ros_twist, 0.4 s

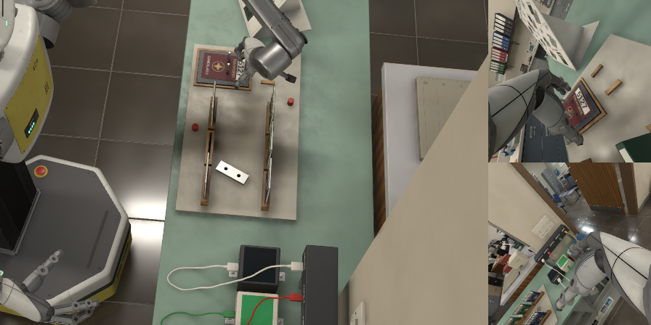R 388 -429 373, 53 76 -37, 73 -64 -26, 104, tips 9 -10 133, 25 112 135, 7 113 135, -11 113 131. L 569 357 77, -40 -7 -91, 16 -99 0, 98, tips 9 7 134, 26 -107 136, 7 -107 136, -11 -43 69. Base. Camera 719 -833 1799, -4 46 -89, 97 22 7

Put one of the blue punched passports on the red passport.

right_twist: {linear: {x: 0.000, y: -0.002, z: -0.001}, angular: {x: 0.00, y: 0.00, z: 0.00}}
right_gripper: {position: 0.104}
right_thumb: {thumb_x: 0.000, thumb_y: 0.000, thumb_z: 0.000}
right_index: {index_x: 0.000, index_y: 0.000, index_z: 0.000}
right_middle: {middle_x: 0.000, middle_y: 0.000, middle_z: 0.000}
right_ring: {ring_x: 0.000, ring_y: 0.000, ring_z: 0.000}
left_twist: {linear: {x: 0.059, y: -0.165, z: 0.053}, angular: {x: 0.11, y: -0.67, z: 0.00}}
left_gripper: {position: 0.096}
left_thumb: {thumb_x: 0.001, thumb_y: -0.004, thumb_z: 0.000}
left_index: {index_x: 0.000, index_y: 0.000, index_z: 0.000}
left_middle: {middle_x: 0.000, middle_y: 0.000, middle_z: 0.000}
left_ring: {ring_x: 0.000, ring_y: 0.000, ring_z: 0.000}
cmd_vel: {linear: {x: 0.000, y: 0.000}, angular: {z: 0.000}}
